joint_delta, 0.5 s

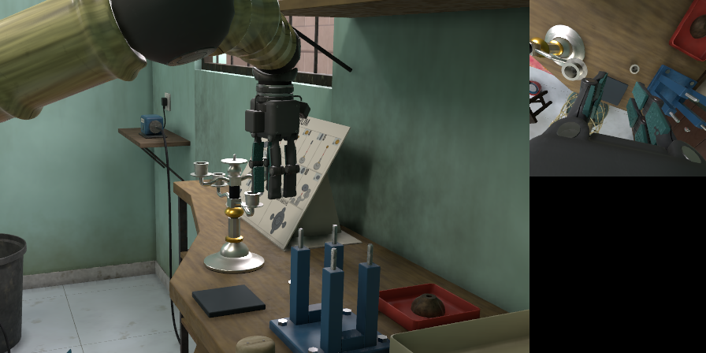R joints 117 37 69 99 -70 -83 -128, 755 -122 1020, 0 0 -100, 10 -100 0, 45. Torso joints 563. Camera 282 -1122 1259, 41 89 -20, 91 -41 1

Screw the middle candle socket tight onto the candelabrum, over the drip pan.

R444524458491443559490500 T499
